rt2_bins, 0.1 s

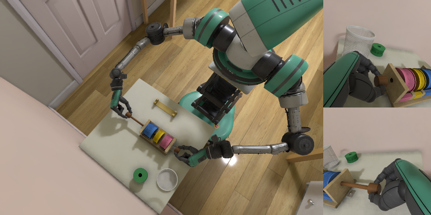R 624 -260 952, 0 80 -60, 98 12 17, 11, tips 15 28 124, 15 63 125, 7 45 63, -10 43 56, -20 37 56. L 587 62 951, 19 -84 -51, -98 -14 -13, 11, tips 16 -29 124, 16 -65 125, 7 -45 63, -10 -43 56, -22 -41 51. Camera 738 100 1885, -26 -25 -93, -68 73 -1

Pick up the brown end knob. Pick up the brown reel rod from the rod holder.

0 127 135 128 128 128 128 255 128 128 128 128 128 128 128 128 128 128 128 128 128 128 128 128 128 128 128 128 128 255 128 128 128 128 128 128 128 128 128 128 128 128 128 128 128
